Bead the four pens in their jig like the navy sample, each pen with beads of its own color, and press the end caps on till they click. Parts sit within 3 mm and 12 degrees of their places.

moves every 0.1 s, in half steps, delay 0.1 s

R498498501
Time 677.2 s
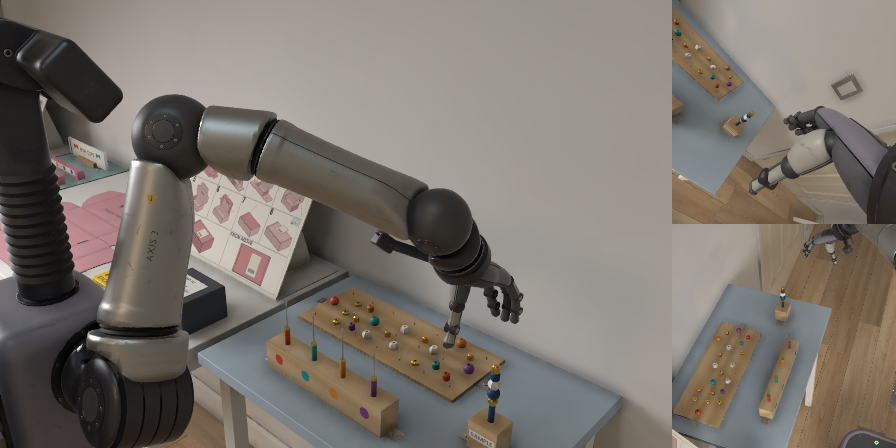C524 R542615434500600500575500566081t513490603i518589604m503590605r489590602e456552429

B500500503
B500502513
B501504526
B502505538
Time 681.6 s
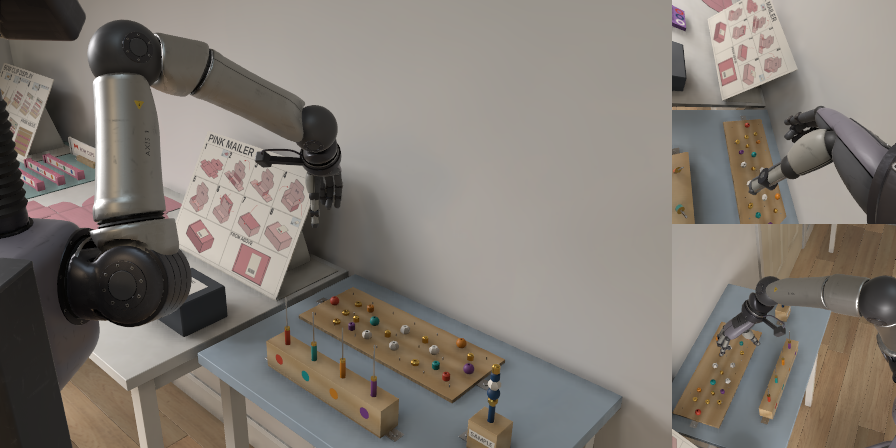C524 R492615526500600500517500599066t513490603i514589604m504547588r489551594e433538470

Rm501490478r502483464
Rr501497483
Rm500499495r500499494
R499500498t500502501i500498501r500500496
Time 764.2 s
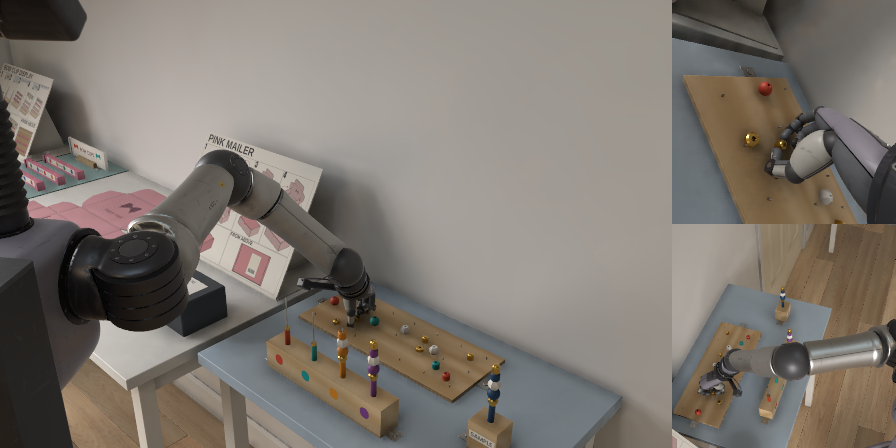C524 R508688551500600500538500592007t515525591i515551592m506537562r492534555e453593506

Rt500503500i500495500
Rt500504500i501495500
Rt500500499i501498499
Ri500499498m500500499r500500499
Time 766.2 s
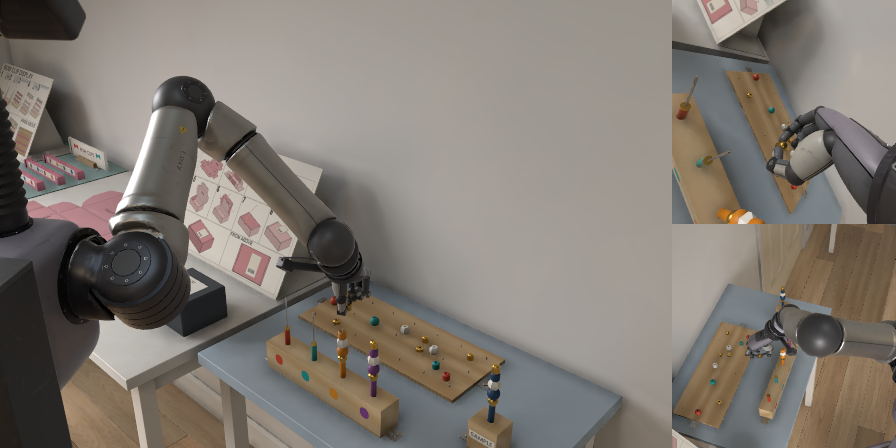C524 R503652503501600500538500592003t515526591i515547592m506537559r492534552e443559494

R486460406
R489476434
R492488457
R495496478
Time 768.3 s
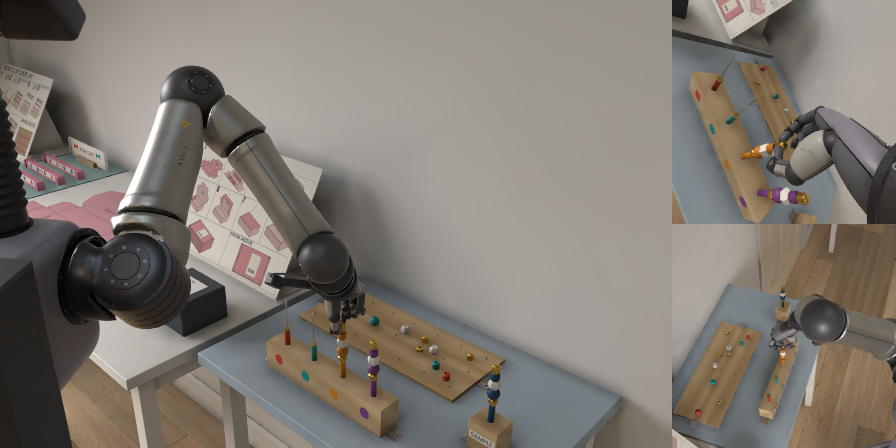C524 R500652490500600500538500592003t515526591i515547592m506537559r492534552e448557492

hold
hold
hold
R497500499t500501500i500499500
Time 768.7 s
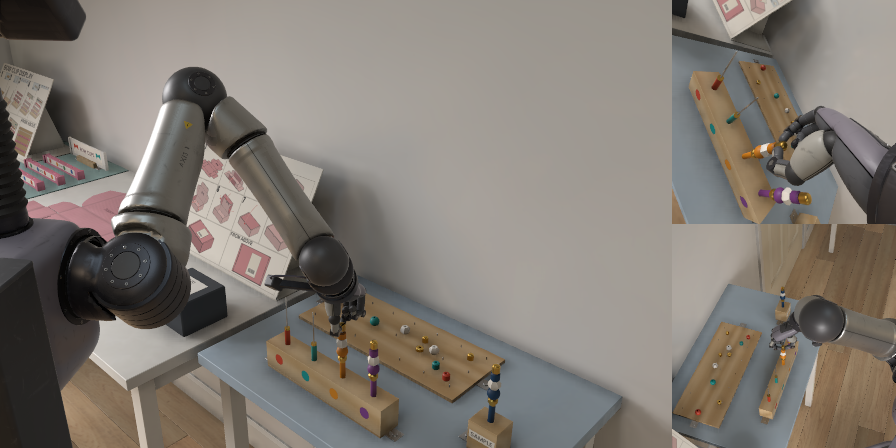C524 R500653490500600500538500592003t515526591i515547592m506537559r492534552e449557492

R498502501t500501500i500499500
Rt500498500i500502500
R498496501t500497500i500503500
R498478501t500495500i500504499
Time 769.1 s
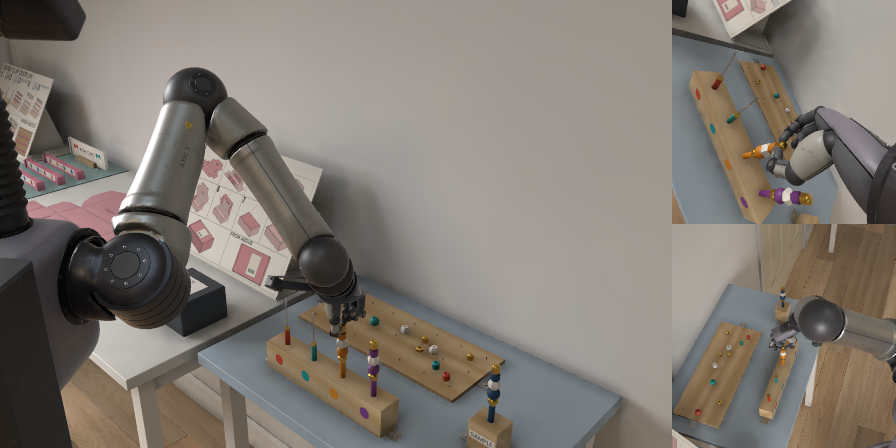C524 R501653490500600500538500592006t515524591i515549592m506537559r492534552e449558492

R496460506500498500500t499493500i498510499m500500501r500500501
R496450531500488500500t499494500i498511499m500500502r500500502
R494456559500474500500t500497500i499508500
R493480587500462500500m500500502r500500502
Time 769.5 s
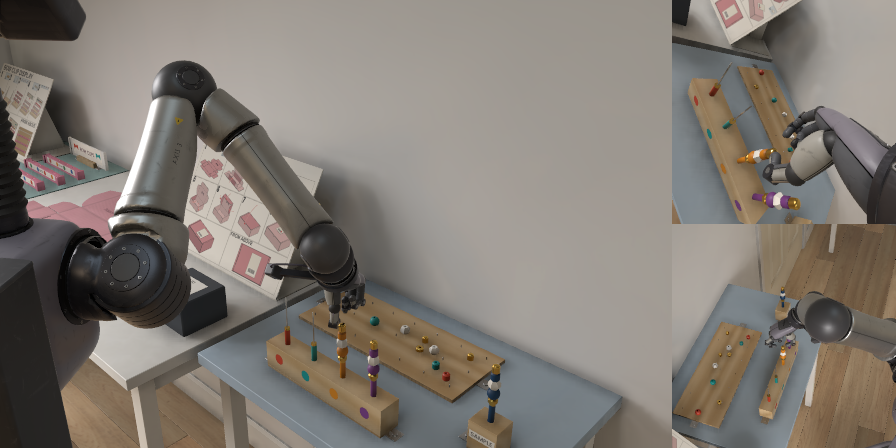C524 R500647493500600500533500594018t514518591i514560591m506537561r492534554e444554490

R492508603500456500500
R491536610500454500500e512542532
R491554615502452499500
R492568616502452499500
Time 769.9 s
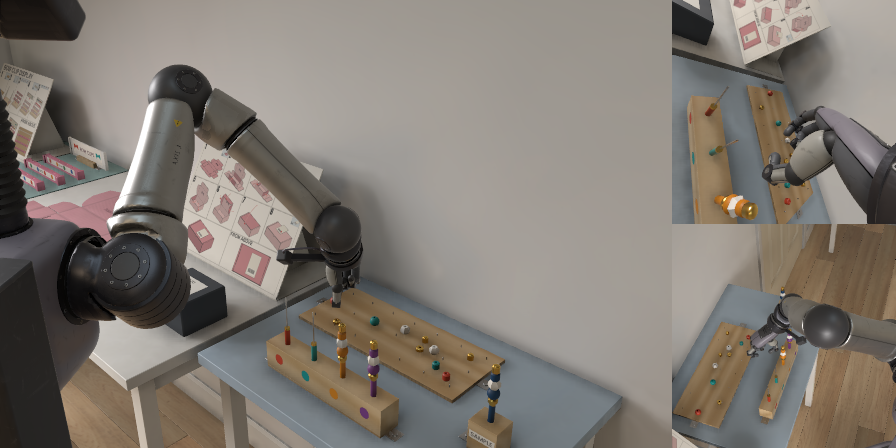C524 R499650511500600499508501600018t514518591i514561591m506536562r492534555e445559494

R492574616502452499500
R491580615502454499500
R491584615502454499500
R492588612502456499500
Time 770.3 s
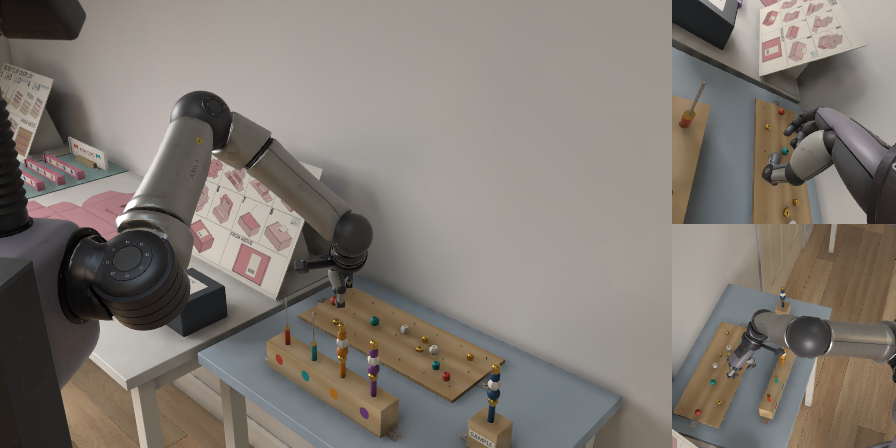C524 R498663530500600500481500598018t514518591i514561591m506537562r492534555e450571500

R494588608502460499500
R497578591502470499500
R498564571502482499500
R499544546
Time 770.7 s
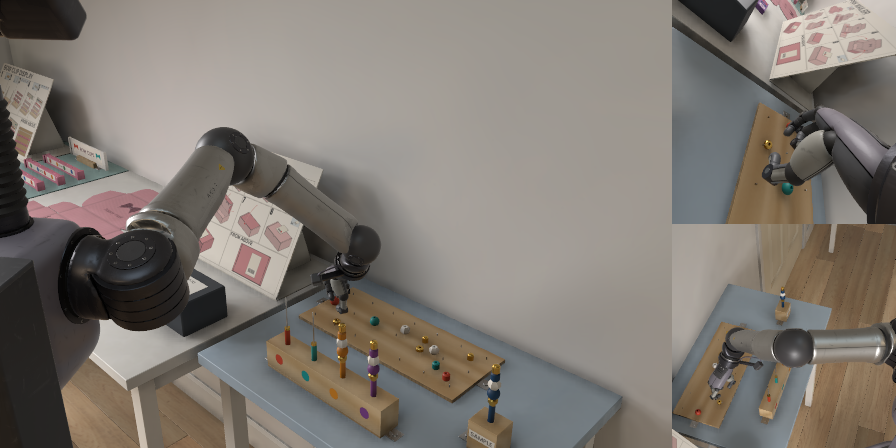C524 R498677546500600500463500593018t514518591i514561591m506537562r492534555e456586504

R498528528
hold
R498504505500500500500
R498500501
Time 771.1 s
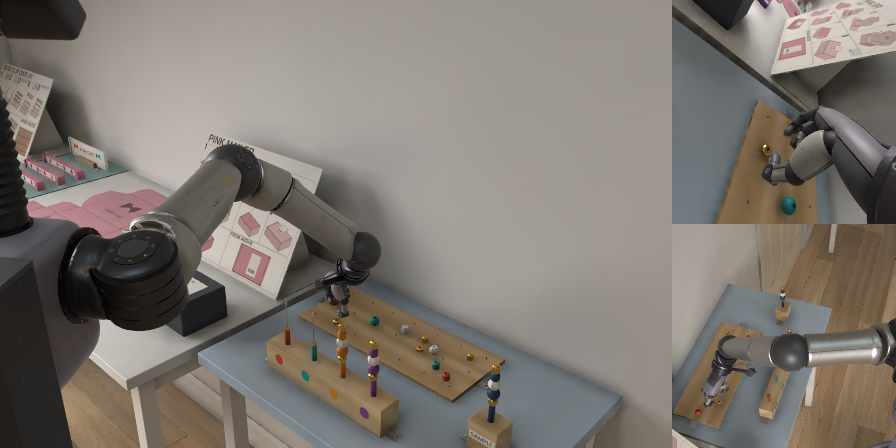C524 R498680549500600500462500592018t514518591i514561591m506537562r492534555e458590504

hold
hold
R499498498
R499512498t500505499i500495500
R501538497
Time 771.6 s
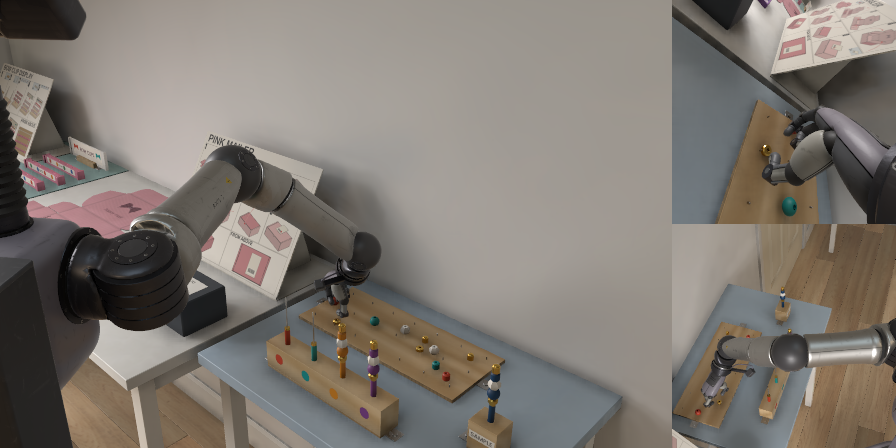C524 R498681549500600500462500592017t514519591i514560591m506537562r492534555e458590504

R501550497t500505500i501495500
R499542498i501495500
R497524499i501495500
Rt500502500i500495500
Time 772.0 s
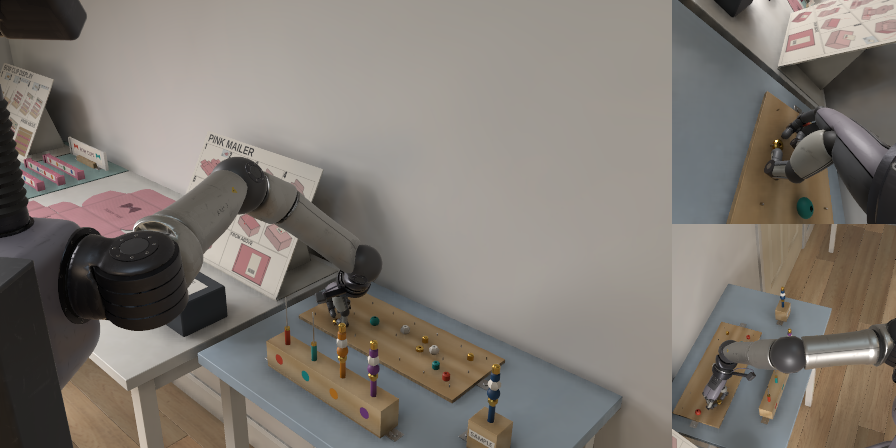C524 R498688549500600500462500592008t514524591i515553592m506537562r492534555e460596504

Rt500502500i500495500
Rt500503500i500495500
Rt500500499i500499499
Rm500500499r500500499
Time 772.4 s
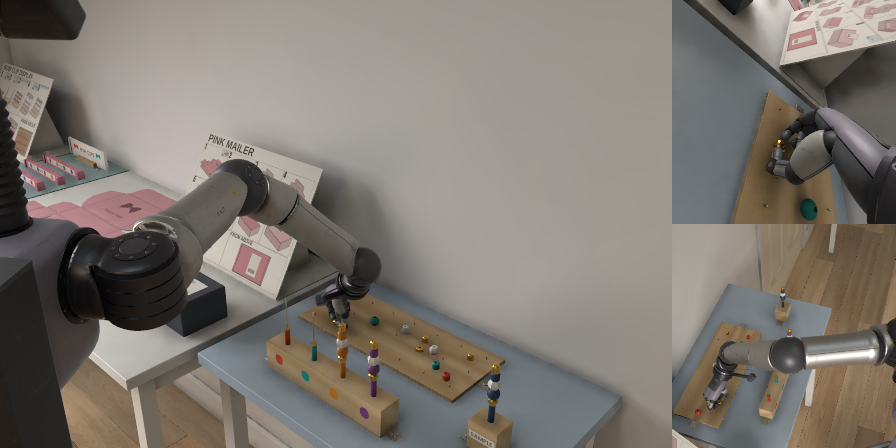C524 R498688549500600500462500592006t514525591i515549592m506537562r492534555e460596504

Rm500500498r500500498
Rt500502499i500498500
R497492499m500500498
R497482499r500500499
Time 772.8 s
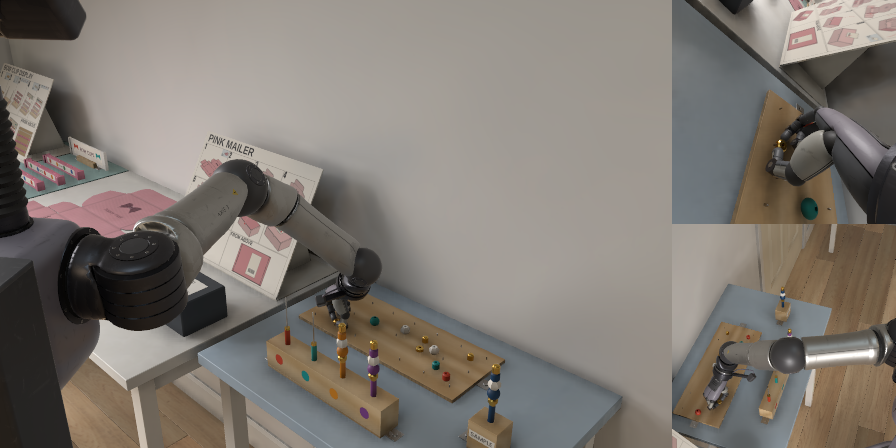C524 R498688549500600500462500593005t514525590i515550592m506537560r492534553e460596504

R497464495
R495444485502504499500
R492428466500514500500
R486414442500528500500
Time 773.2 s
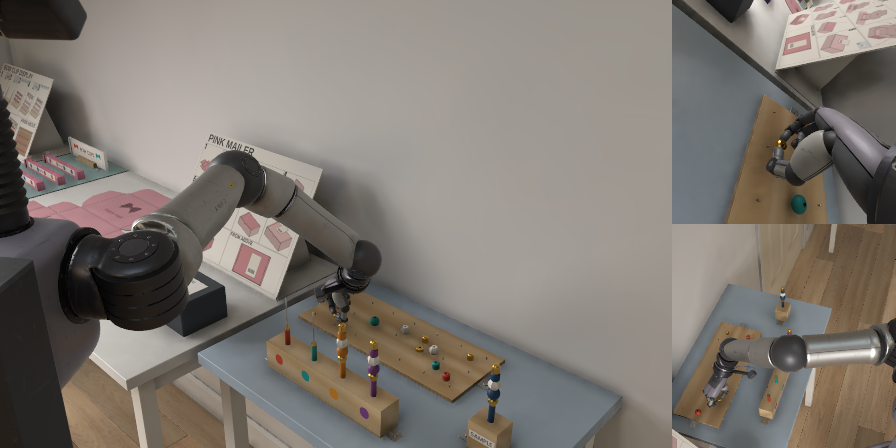C524 R498681547500600500464500593005t514526590i515550592m506537559r492534553e457589504

R483408423500540500500e446400487
R480408412500546500500e438398480
R479412405500548500500e435406474
R477416402498548501500
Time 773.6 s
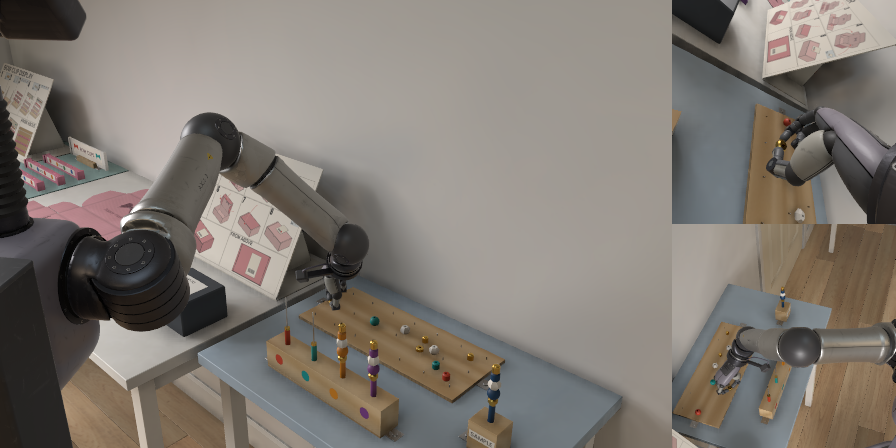C524 R495667535500600501487499599005t514526590i515550592m506537559r492534553e448573502

R478420399498548501500
R478424399498548501500e455408447
R478430399500548500500e470402432
R478436399500550500500e479400419
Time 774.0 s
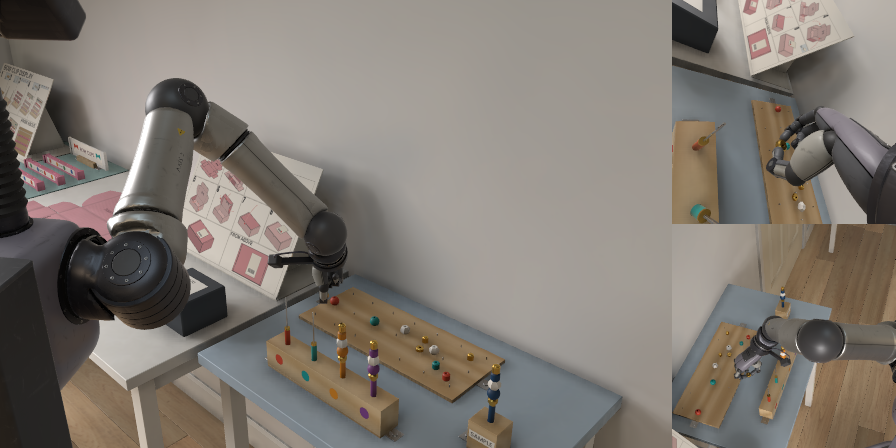C524 R492654519500600501514499599005t514526590i515550592m506537559r492534553e440558494

R478446404498544501500e484412416
R480460416498536501500e486432429
R483478437498526501500
R488496459
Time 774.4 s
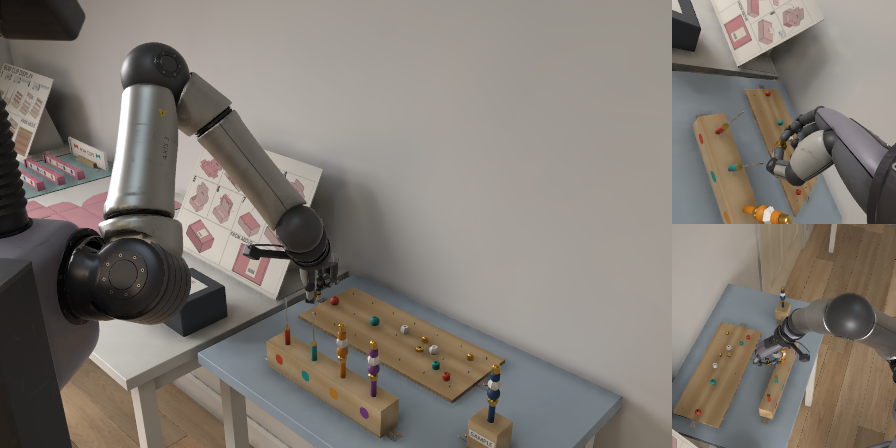C524 R489647504500600501536499593005t514526590i515550592m506537559r492534553e437546482

R494504479
R497506490
hold
hold
